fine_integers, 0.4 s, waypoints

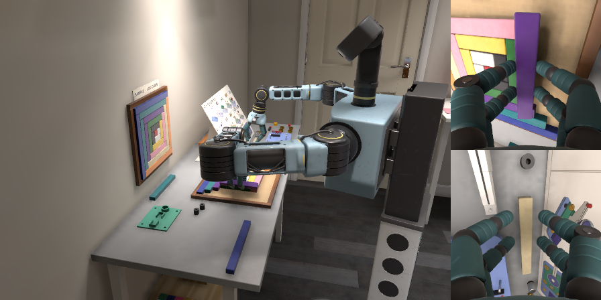R 588 -337 74, 16 6 -99, 94 28 17, 28, tips 19 -22 131, 19 22 131, -19 22 131, -19 -22 131. L 445 44 54, 10 -34 -93, -27 90 -36, 20, tips 18 18 131, 19 -18 131, -19 -18 131, -19 17 131. Base. Camera -154 1069 675, 50 -78 -38, -85 -53 -1
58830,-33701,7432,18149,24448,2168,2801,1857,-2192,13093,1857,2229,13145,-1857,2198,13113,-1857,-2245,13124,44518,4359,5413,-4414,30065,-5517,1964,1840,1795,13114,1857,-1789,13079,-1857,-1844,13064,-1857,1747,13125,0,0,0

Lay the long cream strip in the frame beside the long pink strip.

60727,-36759,4138,18136,24435,1915,2805,1857,-2225,13081,1857,2239,13140,-1857,2171,13095,-1857,-2184,13111,44460,4401,5129,-4390,30056,-5531,485,1840,1427,13011,1857,-1174,12942,-1857,-1323,12898,-1857,1118,12929,17,17,3
